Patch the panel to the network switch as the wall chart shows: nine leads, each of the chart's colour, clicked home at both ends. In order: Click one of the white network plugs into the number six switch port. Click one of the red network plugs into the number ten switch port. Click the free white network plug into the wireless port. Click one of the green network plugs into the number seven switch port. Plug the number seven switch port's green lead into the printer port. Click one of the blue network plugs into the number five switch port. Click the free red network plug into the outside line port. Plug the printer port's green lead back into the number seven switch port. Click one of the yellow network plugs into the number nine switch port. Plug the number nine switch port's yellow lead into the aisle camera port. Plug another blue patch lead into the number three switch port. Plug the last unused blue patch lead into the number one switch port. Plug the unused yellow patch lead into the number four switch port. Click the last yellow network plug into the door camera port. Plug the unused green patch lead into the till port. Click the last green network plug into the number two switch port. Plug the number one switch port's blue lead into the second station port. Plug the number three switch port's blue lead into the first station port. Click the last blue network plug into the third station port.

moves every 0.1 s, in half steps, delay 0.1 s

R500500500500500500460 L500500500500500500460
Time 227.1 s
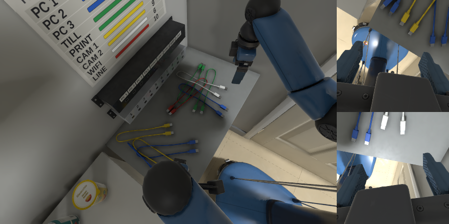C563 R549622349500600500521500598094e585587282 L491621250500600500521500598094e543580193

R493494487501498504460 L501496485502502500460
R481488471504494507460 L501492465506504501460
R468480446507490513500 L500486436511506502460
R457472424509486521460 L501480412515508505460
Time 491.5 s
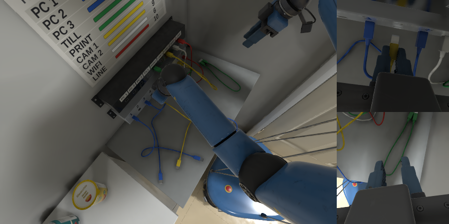C563 R557606370454587514529500596028e626590303 L471639334465591524558501582013e536587255

L486498511502498500500
L488498509
L487500507
L488498509
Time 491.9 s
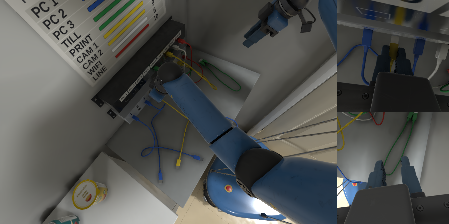C563 R557606370454587514529500596028e626590303 L468639336465590525557499582013e535586256

L491498506
hold
hold
L491498506
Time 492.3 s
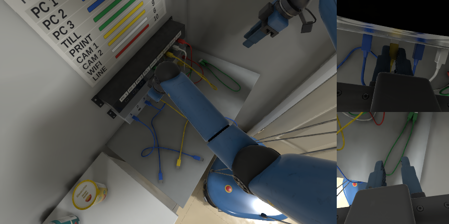C563 R557606370454587514529500596028e626590303 L467639337466591524557499582013e533585258

L486500511
L484500512
L482500512
hold
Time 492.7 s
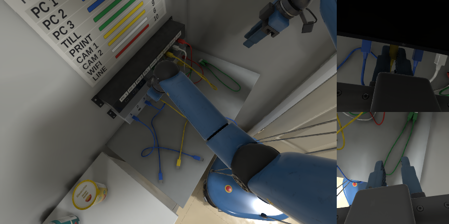C563 R558606370453587514529500596028e626590303 L467639338466591524557499582013e532584259

hold
hold
L490500508
hold
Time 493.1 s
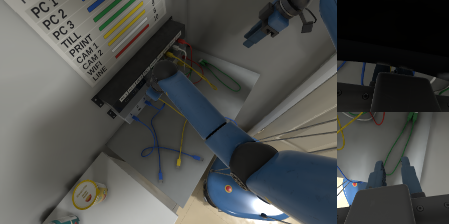C563 R557606370454587514529500596028e626590303 L466639338466591524557499582013e532584259

L495500505
L500500502
L502500500
L504498499
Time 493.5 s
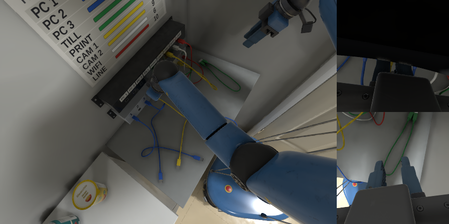C563 R557606370454587514529500596028e625590303 L466639338466591524557500582013e532584259

hold
L504498499
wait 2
L504498499500500500515
hold
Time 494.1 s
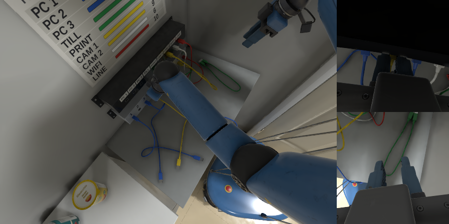C563 R557606370454588514529500596028e625590303 L466639338465590525557500582013e533585258

hold
hold
hold
hold
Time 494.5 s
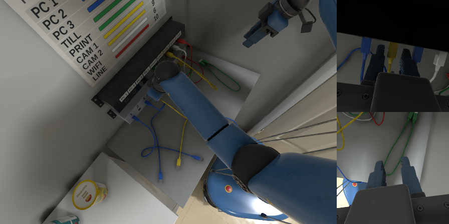C563 R557606370454587514529500596028e626590303 L466639338465590525557500582028e533585258

L502494498
L508478492
L517460486
L526448480500498498500
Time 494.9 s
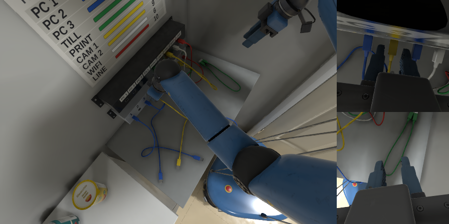C563 R557606370454588514529500596028e626590303 L467635337465590525557499582028e534585257

L540452460498482492500
L558470430497460486500
L571488411494446483500
L573500404494438483500
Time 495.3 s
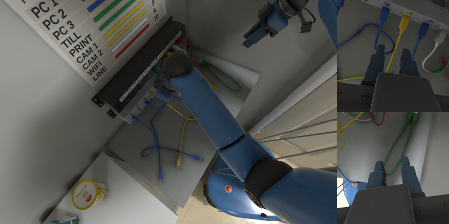C563 R557606370454587514529500596028e626590303 L478627326467593517540497592028e539588251

L570508407493434485500
L563512413492434490500
L552516419490434492500
L541520427491432496500
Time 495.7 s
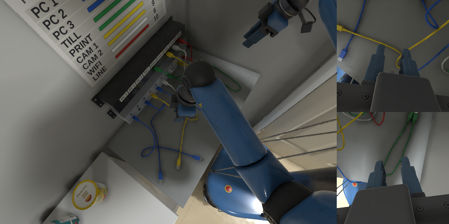C563 R557606370454587514529500596028e625590303 L493628306473596498492500600028e547591241

L527522437490432500500
L517526445488434503500
L504530454489436505500
L494532462489436506500
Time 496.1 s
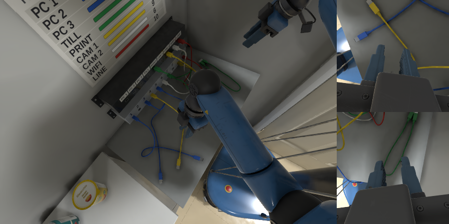C563 R557606370454587514529500596028e625590303 L498634293478595478445506583028e549591237

L483534469486436511500
L476538475485436514500
L472544475487440515500
L473550471487444517500
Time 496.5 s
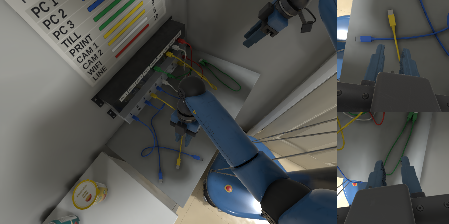C563 R557606370454587514529500596028e626590303 L494642286485590460412506546028e546591242

L481550467487454515500
L489544468492472510500
L495530477497486505500
L500514490
